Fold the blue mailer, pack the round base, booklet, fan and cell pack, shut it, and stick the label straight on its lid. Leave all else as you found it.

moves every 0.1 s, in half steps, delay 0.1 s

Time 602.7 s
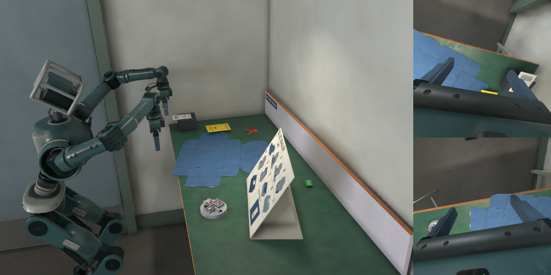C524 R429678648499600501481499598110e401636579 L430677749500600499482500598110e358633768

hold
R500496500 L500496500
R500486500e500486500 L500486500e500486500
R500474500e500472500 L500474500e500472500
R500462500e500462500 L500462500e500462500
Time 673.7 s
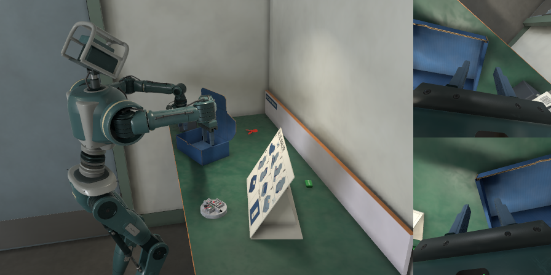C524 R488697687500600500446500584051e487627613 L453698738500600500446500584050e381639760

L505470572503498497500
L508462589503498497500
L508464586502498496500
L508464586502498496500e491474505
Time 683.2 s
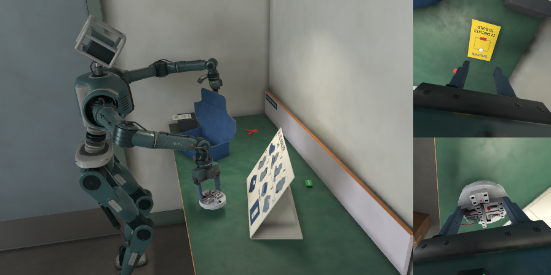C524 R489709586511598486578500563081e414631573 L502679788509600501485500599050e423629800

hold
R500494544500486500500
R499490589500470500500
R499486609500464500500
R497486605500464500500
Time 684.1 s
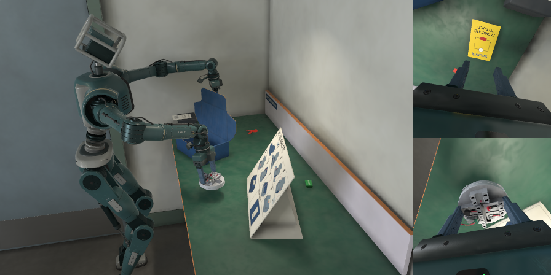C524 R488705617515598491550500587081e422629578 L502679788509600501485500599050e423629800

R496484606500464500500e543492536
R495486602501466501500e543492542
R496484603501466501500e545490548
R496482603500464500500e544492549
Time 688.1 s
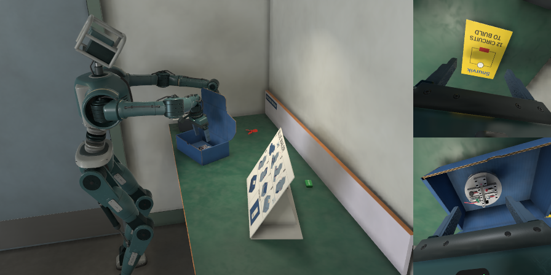C524 R481698709516598511443500582093e455628632 L503711788508600501485500599103e425644797

R512458428520476484500
R512458431522476482500
R512460431520476484500
R513460430520476484500
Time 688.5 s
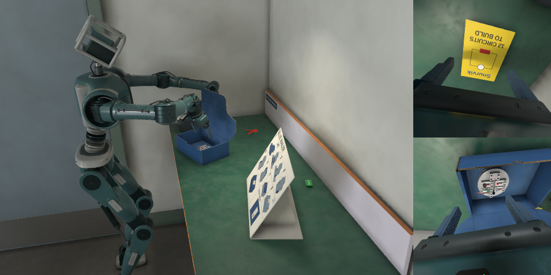C524 R483688694524593529430496571093e448625610 L503712788508600501485500599110e425645796

R513460430522476482500 L500498500
R512462431520476484500
R512460431520474484500
R512460431520474484500
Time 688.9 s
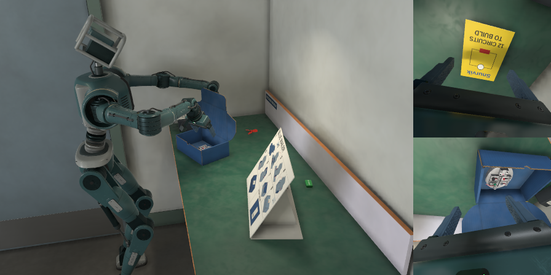C524 R486680679529583547418496557093e435627589 L503712788508600501485500599110e425645796

R513460430522476482500
R513462435520478484500
R508476459512484489500
R503492486
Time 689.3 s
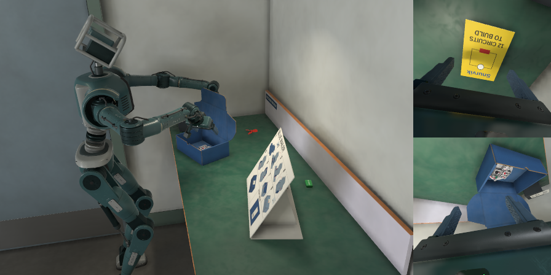C524 R488671665529571564409500542093e420630576 L503712788508600501485500599110e425645796

hold
hold
hold
hold
L500532500
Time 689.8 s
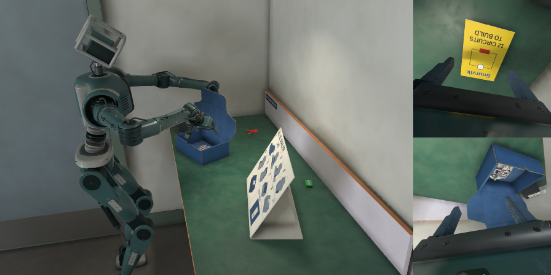C524 R488671664529571565409500541093e419631576 L503712788508600501485500599110e425645796

L499560501
L499558501
L501536501
L500524500
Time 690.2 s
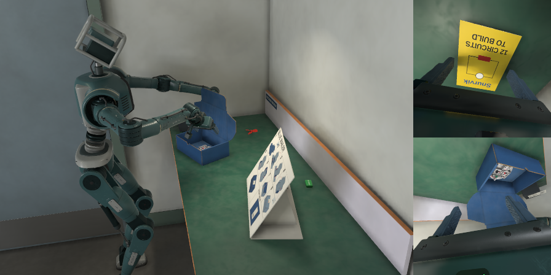C524 R488671664529571564409500541093e419631576 L503722788508600501485500599110e425650793

L500522500
L500514500
hold
hold
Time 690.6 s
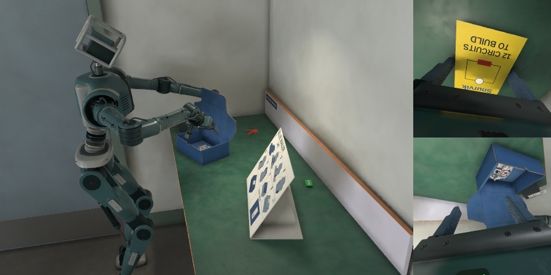C524 R488671664529571564409500541093e419630576 L503725788508600501485500599110e426652791

hold
L500500500500498500496
hold
L500500500500500500496
L500500500500500500496
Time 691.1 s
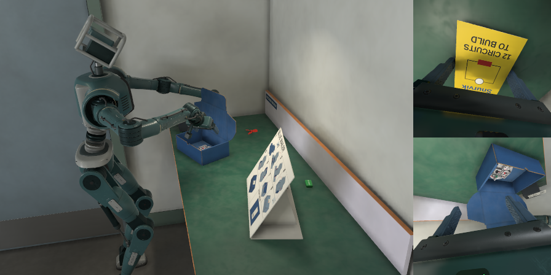C524 R488671664529571564409500541093e419630576 L503725788508600501484500599106e426652792

L500500500500500500496
L500500500500500500496
L500500500500500500496
hold
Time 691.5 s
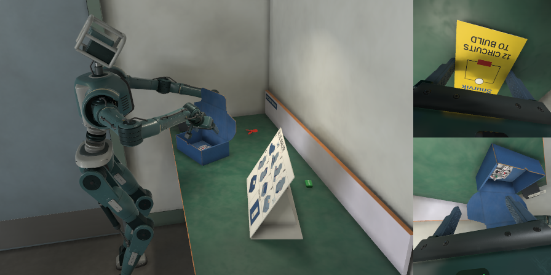C524 R488671664529571564409500541093e419630576 L503725788508600501484500599099e426652792

L500488500500500500496e498488507
L500468500e495478515
L499450501e494472522
Re499492499 L497446500e498484516
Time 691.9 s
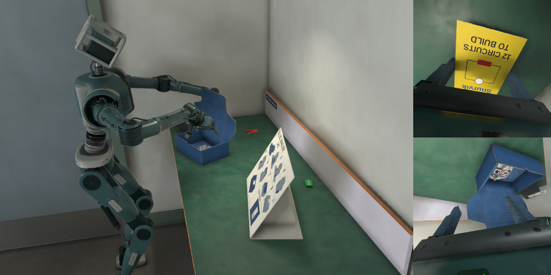C524 R488671664529571564409500540093e419631576 L503721788509600501484500599099e425650793

L497458500e495480515
L499482499
hold
hold
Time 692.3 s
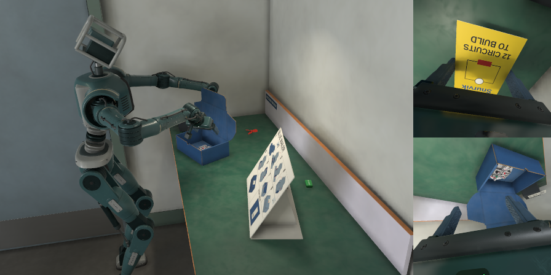C524 R488671664529571564409500541093e419630576 L502714788508600501484500599099e424646796

hold
L493456496500498500500
L486410488500496500500
L483386485500494500500
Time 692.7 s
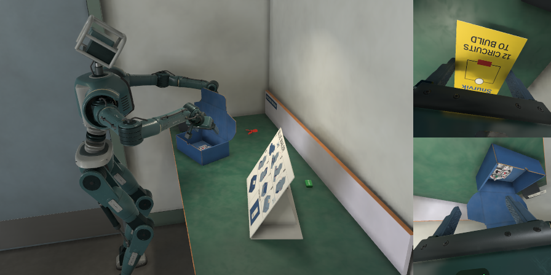C524 R488671664529571564409500541093e419630576 L502708787509600502483500599099e424644798

L482392484500494500500
L483392485e490450518
L479392484500496500500
L477392478499494501500
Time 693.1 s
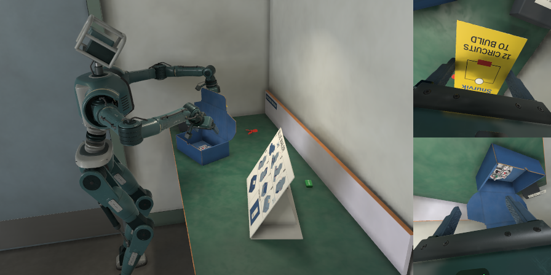C524 R488671664529571565409500541093e419630576 L498684784509600502480500598099e421634803

L474398472499492501500
R500500500 L470398468500492500500e493448504
L466402464501492501500
L464404462500492503500
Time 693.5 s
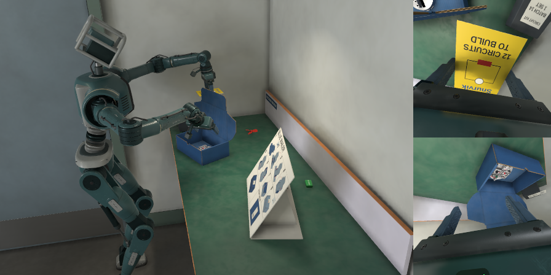C524 R488671664529571564409500540093e419630576 L492662778509600503475500597099e419624805

L463406455499492501500
L458416447500490500500e492452494
L449430435500490500500e487436493
L445452422500488500500e492444488
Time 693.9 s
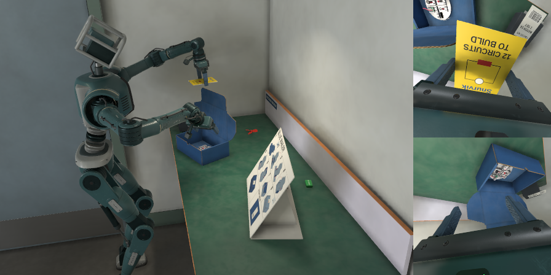C524 R488671664529571564409500540093e419630576 L483643768509600503468500595099e418614804

L446472414499486501500e499464484
L451504411499488501500e510488482
L457532408499488501500e518500478
L468554411500490500500e525510474
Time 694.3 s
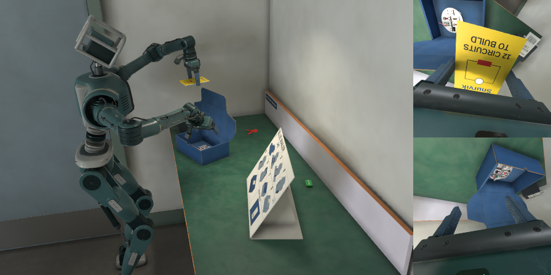C524 R488671664529571564409500541093e419630576 L471640750508600504459500591099e418606801

L478566419500490500500e529518470
L489578425499492501500e532524467
L499586432499492501500
L507590438499492499500
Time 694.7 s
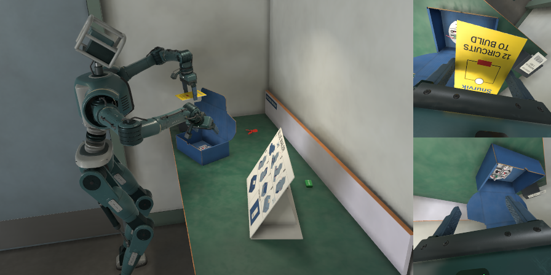C524 R488671664529571564409500541093e419630576 L467655732507600505453499588099e424609794

L510592441499494499500
L520594445500496500500
L531592451500496500500
L535592456499494499500
